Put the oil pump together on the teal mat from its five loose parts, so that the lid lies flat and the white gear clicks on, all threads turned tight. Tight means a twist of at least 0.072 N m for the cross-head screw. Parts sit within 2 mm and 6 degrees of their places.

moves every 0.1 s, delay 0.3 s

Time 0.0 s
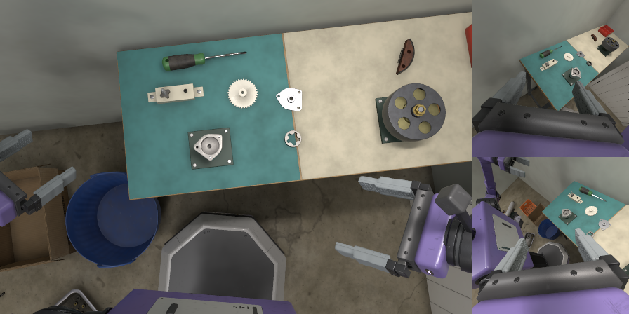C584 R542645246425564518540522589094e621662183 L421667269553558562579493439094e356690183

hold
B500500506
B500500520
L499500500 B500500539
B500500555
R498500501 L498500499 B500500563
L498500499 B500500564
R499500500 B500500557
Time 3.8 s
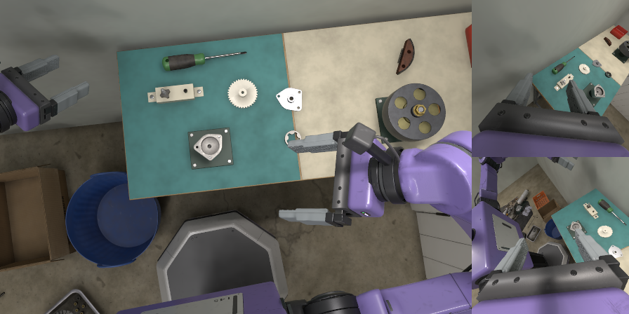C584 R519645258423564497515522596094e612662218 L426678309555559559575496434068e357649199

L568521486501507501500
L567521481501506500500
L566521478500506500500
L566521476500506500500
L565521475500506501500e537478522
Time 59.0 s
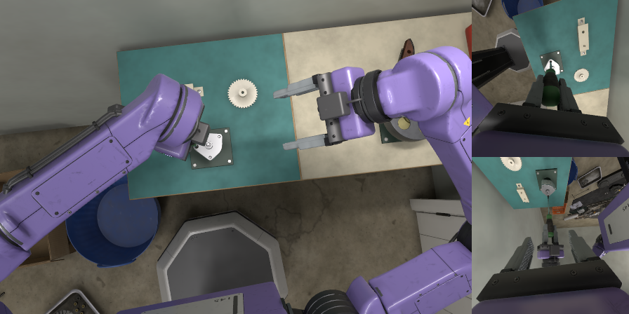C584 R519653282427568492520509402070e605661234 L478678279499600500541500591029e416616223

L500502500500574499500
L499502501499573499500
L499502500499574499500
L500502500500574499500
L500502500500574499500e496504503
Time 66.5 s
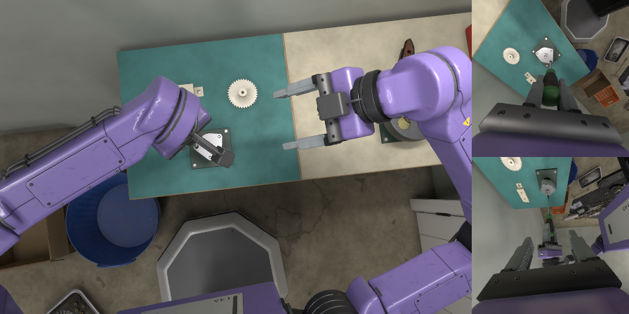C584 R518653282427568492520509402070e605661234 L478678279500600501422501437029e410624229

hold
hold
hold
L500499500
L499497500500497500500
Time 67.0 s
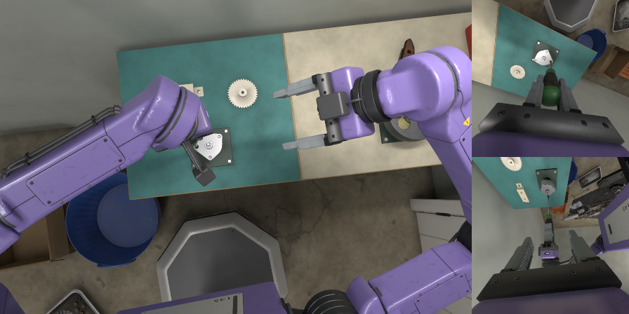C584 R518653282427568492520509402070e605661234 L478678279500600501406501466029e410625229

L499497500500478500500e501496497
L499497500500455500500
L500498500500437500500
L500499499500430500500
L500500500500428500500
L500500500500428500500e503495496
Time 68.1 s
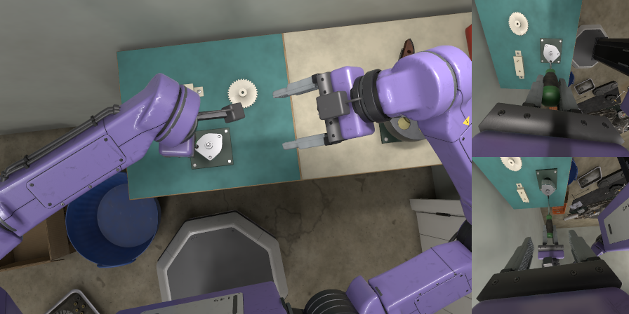C584 R518653282427568492520509402070e605661234 L478677279500600500508500400029e411622228

L500500500500427501500e505493495
L500499499500427501500
L500499499500427500500
L500499499500428500500
L500500500500428500500
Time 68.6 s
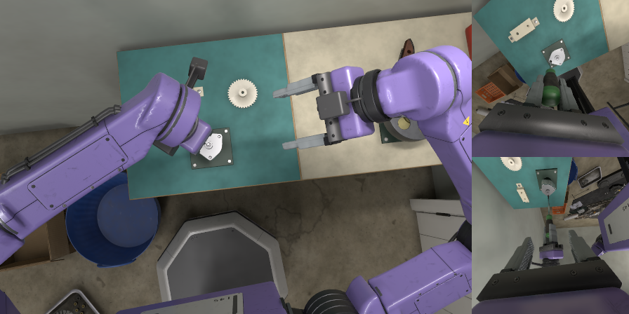C584 R518653282427568492520509402070e605661234 L478677279499600500590501456029e413621227

L500500500500428501500
L500500500500427501500e507492493
Re500503501 L500499499500427501500
L500499500500427500500
L500499500500428500500
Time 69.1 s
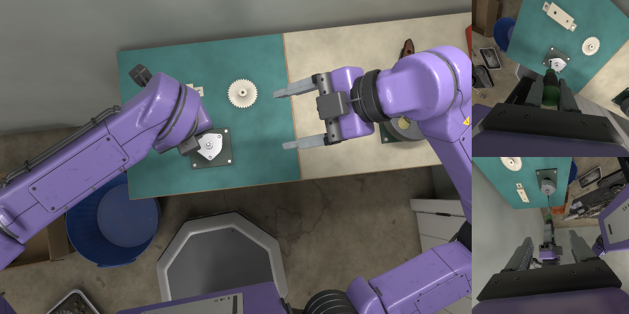C584 R518653282427568492520509402070e606661234 L478677279499600499584501554029e414618225

L500500500500428500500
L500500500500428500500
L500500499500431500500e509491490
L500502499500450500500
L500504500500476500500
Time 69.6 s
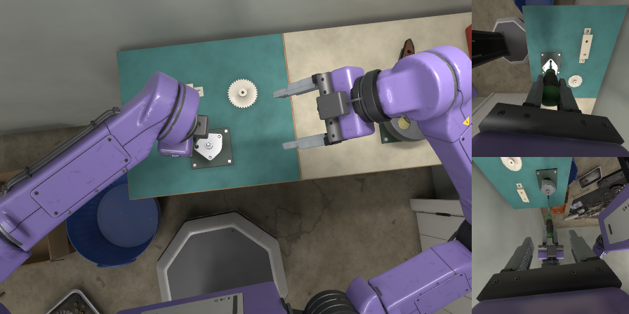C584 R518653282427568492520509402070e605662234 L478677279500600499497501600029e417615222

L500504500500513500500
L499503500500543500500
L499502500500563500500
L499502500500570500500
L499502500499573500500
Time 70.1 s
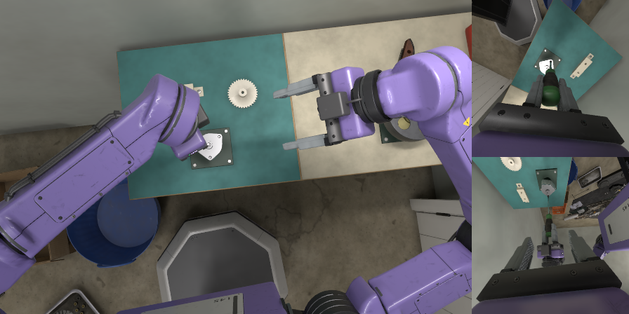C584 R519653282427568492520509402070e605662234 L478678279500600500456500590029e419613220

L499502500499573500500
L499502500500574500500
L499502500500573500500
L499502500500573499500e495506505
L499502500500573500500
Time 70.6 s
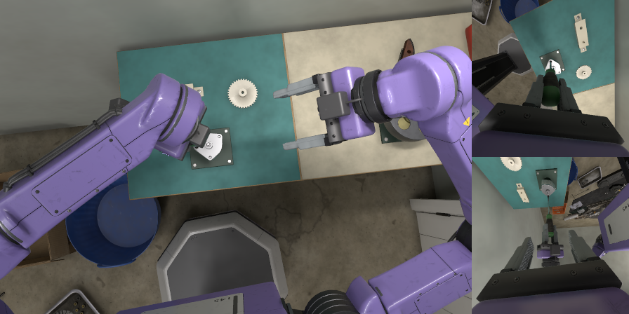C584 R519653282427568492520509402070e605662234 L478678279499600499550501587029e416617223

L500502501500574500500
L500502500500574500500
L500502501500574500500
L499502500500574499500
L499502500500574499500
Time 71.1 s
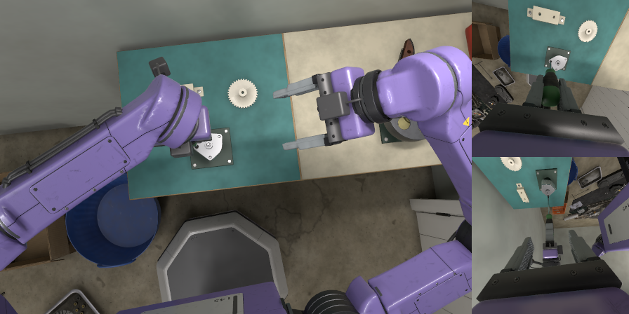C584 R518653282427568492520509402070e605662234 L478678279499600500600501502029e414619225

L500502500500573499500
L500502501499573500500
L500502501499573500500e498504503
L500502500499574500500
L500502500500574499500
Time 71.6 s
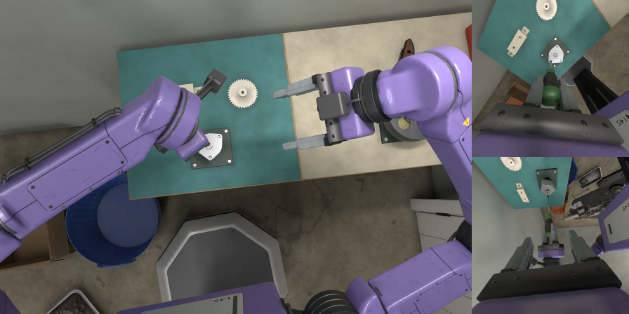C584 R518653282427568492520509402070e605662234 L478678279499600501553501415029e411622227

L500502500500574499500
L500502500500573499500
L500502500499573500500
L500502500499570500500
L500502500499551500500
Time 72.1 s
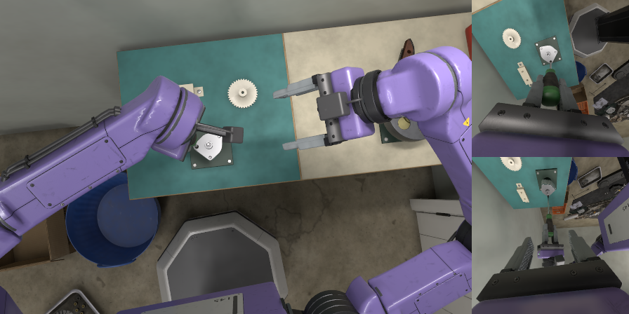C584 R518653282427568492520509402070e605662234 L478678279500600501454501411029e410623228

hold
L499502500500511499500
hold
hold
L500502500
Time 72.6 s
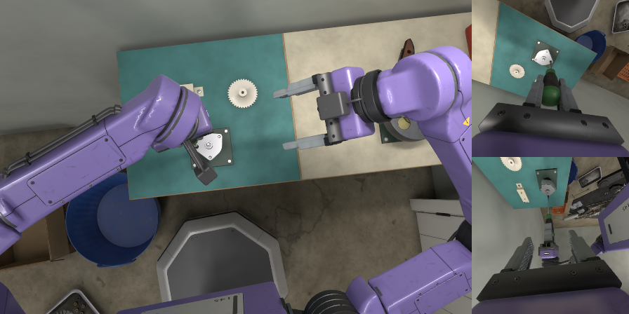C584 R518653282427568492520509402070e605662234 L478678279500600501406500465029e410625229

L500501500
L500498500
L500497500499488500500
L500497500499466500500e503495497
L500498500500445500500
L500499500500433500500
L500499500500429500500
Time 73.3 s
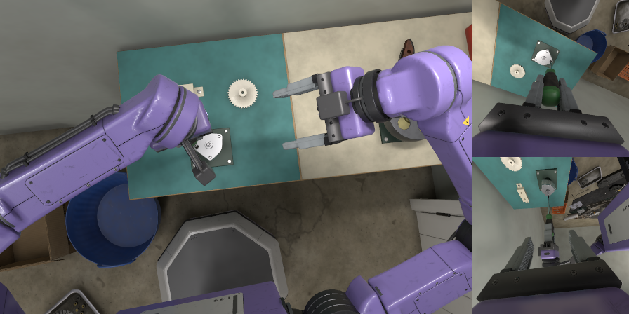C584 R518653282427568492520509402070e605662234 L478678279501600500408501461029e409625229

L499499500500428500500
L499499500500427500500
L500500499500427500500
L500500499500427500500
L500500499500428501500e506494495
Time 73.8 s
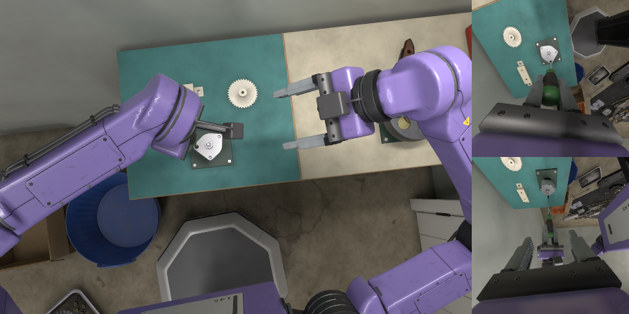C584 R518653282427568492520509402070e605662234 L478677279500600501477501403029e411623228

L500500500500428501500
L500499500500428501500
L500499500500428500500
L499499500500427500500
L499500500500427500500
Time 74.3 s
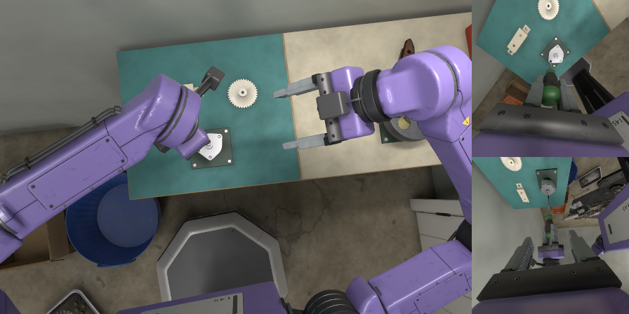C584 R518653282427568492520509402070e605662234 L478678279499600500572501431029e412621227

L500500499500427500500e506492494
L500500499500428501500
L500500499500428501500
L500499500500428500500
L500499500500427500500
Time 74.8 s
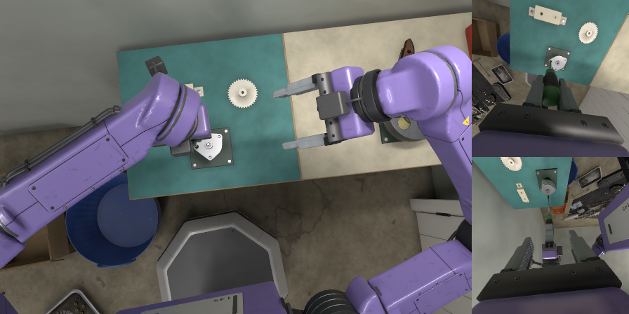C584 R518653282427568492520509402070e605662234 L478678279500600500596501527029e413619225

L500499500500427500500
L500500500500427500500
L500500500500428500500e508491491
L500500500500428500500
L500501499500440500500
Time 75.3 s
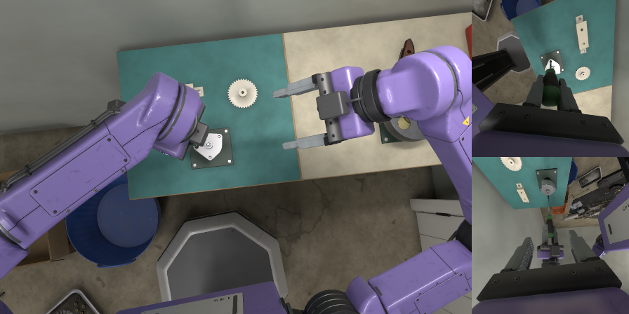C584 R518653282427568492520509402070e605662234 L478677279500600499527501596029e416616223

L500503500500462500500
L499504500500495500500
L500503500500529500500
L500502500500554500500
L500502500500567500500
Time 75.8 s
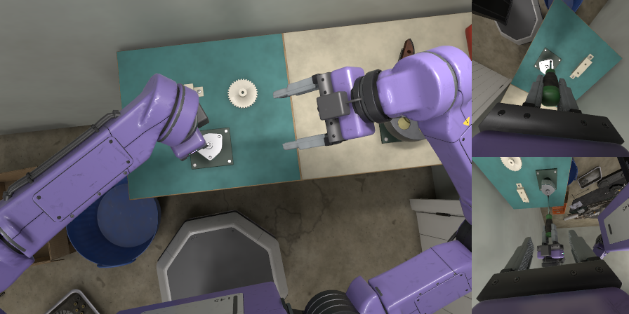C584 R518653282427568492520509402070e605662234 L478678279501600500447501585029e419613220

L499502500499572500500
L499502500499573499500
L499502500500574499500
L499502500500574499500e494506506
L500502500500574500500
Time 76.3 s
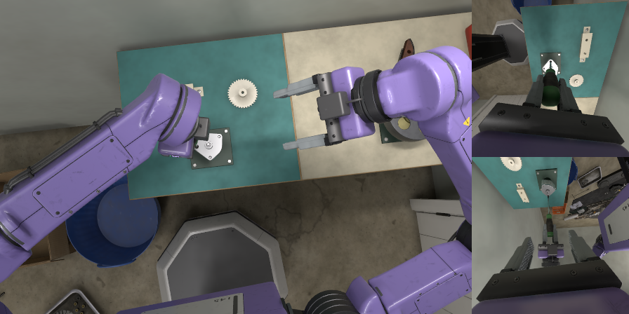C584 R519653282427568492520509402070e605662234 L478678279500600499521501598029e417616222

L500502500500573500500
L500502500500573500500
L499502500500574499500
L499502500500574499500
L499502500500574499500
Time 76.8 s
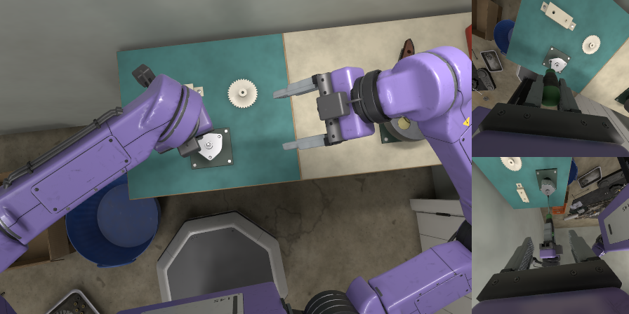C584 R519653282427568492520509402070e605662234 L478678279499600500595501532029e414618225

L500502501500573500500
L500502501500574500500
L500502501499573500500
L500502500500574499500e496504503
L500502500500574499500
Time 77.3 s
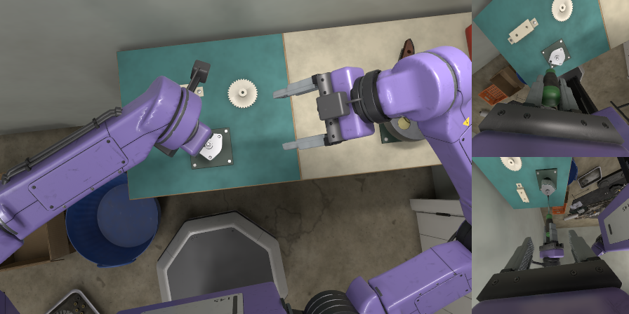C584 R518653282427568492520509402070e605662234 L478678279499600501576501435029e412621227

L500502500500574499500
L500502500500574500500
L500502500499573500500
L500502500499573500500
L500502500499573499500
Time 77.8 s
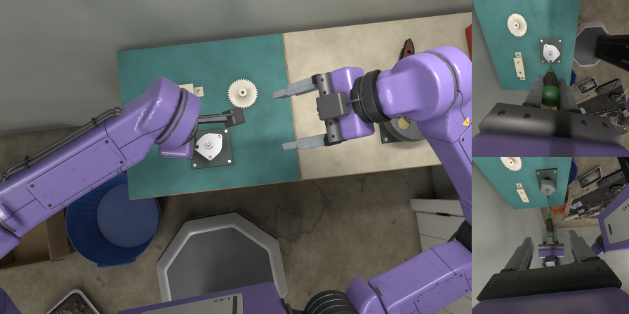C584 R518653282427568492520509402070e605662234 L478678279500600501483501401029e411623228

L499502500499561499500
L499502500499540499500
L500502500
hold
hold
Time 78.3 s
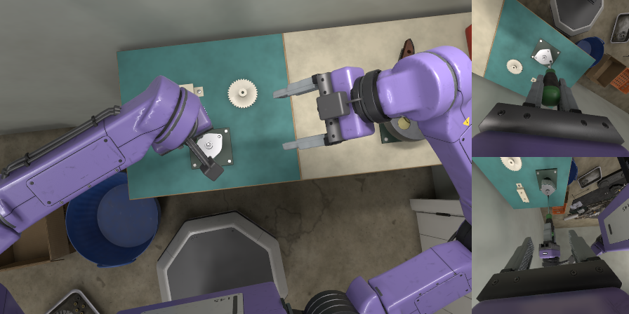C584 R518653282427568492520509402070e605662234 L478678279500600501409501458029e410624229

hold
L500499500
L500497500500497500500
L500497500500478500500
L500497500500455500500e502495496
L499498499500437500500
